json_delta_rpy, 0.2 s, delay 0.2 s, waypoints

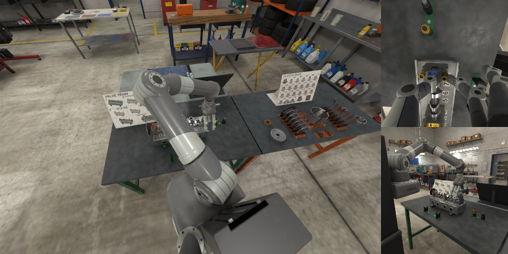R 493 -248 206, 0 0 -100, -97 26 0, 9, tips 0 -18 176, 30 95 176, 0 15 178, -30 95 176. Base. Head -26 55. Camera 5 125 959, 52 -25 -82, -44 -90 0

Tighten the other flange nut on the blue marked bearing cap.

{"arm": {"position": {"x": -0.4, "y": -0.8, "z": 0.1}, "rotation": {"roll": 0.0, "pitch": 0.0, "yaw": -0.9}, "grip": 0.12, "thumb": {"thumb_x": 0.0, "thumb_y": -4.6, "thumb_z": 0.1}, "index": {"index_x": 0.0, "index_y": 0.3, "index_z": -0.3}, "middle": {"middle_x": 0.0, "middle_y": 4.9, "middle_z": 0.0}, "ring": {"ring_x": 0.0, "ring_y": 0.8, "ring_z": -0.4}}, "head": {"pan": 1.0, "tilt": 0.4}}
